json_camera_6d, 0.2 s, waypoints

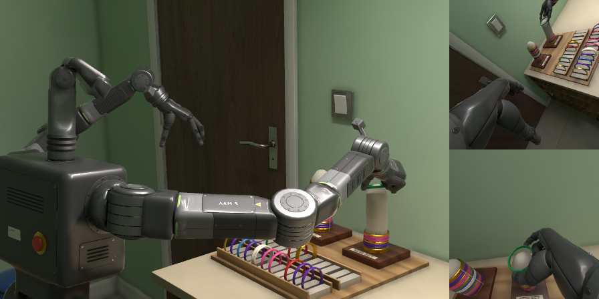R 407 94 1668, -16 57 81, 96 -11 26, 42, tips 15 8 125, 15 86 126, 7 45 62, -10 43 56, -22 41 51. L -131 -22 1910, 4 98 22, -99 6 -9, 96, tips 15 12 123, 21 -106 124, 4 -106 125, -13 -107 122, -28 -104 102. Base. Camera 691, -3 -97 -22
{"right": {"position": [0.407, 0.094, 1.668], "rotation": [-0.236, -0.814, 0.531, 0.959, -0.107, 0.262], "gripper": 0.042, "thumb": [0.015, 0.008, 0.125], "index": [0.015, 0.086, 0.126], "middle": [0.007, 0.045, 0.062], "ring": [-0.010, 0.043, 0.056], "little": [-0.022, 0.041, 0.051]}, "left": {"position": [-0.131, -0.022, 1.910], "rotation": [0.105, 0.214, -0.971, -0.994, 0.059, -0.094], "gripper": 0.096, "thumb": [0.015, 0.012, 0.123], "index": [0.021, -0.106, 0.124], "middle": [0.004, -0.106, 0.125], "ring": [-0.013, -0.107, 0.122], "little": [-0.028, -0.104, 0.102]}, "base": [0.000, 0.000, 0.000]}

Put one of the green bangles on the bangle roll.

{"right": {"position": [0.408, 0.108, 1.668], "rotation": [-0.227, -0.853, 0.470, 0.959, -0.113, 0.259], "gripper": 0.027, "thumb": [0.015, 0.020, 0.124], "index": [0.015, 0.074, 0.125], "middle": [0.007, 0.045, 0.062], "ring": [-0.010, 0.042, 0.056], "little": [-0.022, 0.041, 0.051]}, "left": {"position": [-0.131, -0.022, 1.910], "rotation": [0.105, 0.213, -0.971, -0.994, 0.059, -0.094], "gripper": 0.096, "thumb": [0.015, 0.012, 0.123], "index": [0.021, -0.106, 0.124], "middle": [0.004, -0.106, 0.125], "ring": [-0.013, -0.107, 0.122], "little": [-0.028, -0.104, 0.102]}, "base": [0.000, 0.000, 0.000]}
